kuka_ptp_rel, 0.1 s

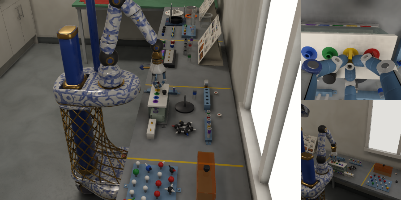R joints -21 7 -19 141 1 32 -61, 339 7 169, 1 -2 -100, 47 88 -2, 8, tips 0 -13 146, 10 5 145, -11 5 145. Torso joints 583. Base. Camera 520 -1665 1173, -11 83 -55, 99 12 -1

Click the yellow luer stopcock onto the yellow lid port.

PTP_REL {A1 0.13, A2 0.56, A3 0.11, A4 0.03, A5 0.40, A6 -0.54, A7 -0.36}
GRIP(0.0)
SET_index({index_x -3.0, index_y -0.6, index_z -1.7})
SET_middle({middle_x 1.9, middle_y 0.0, middle_z -1.2})
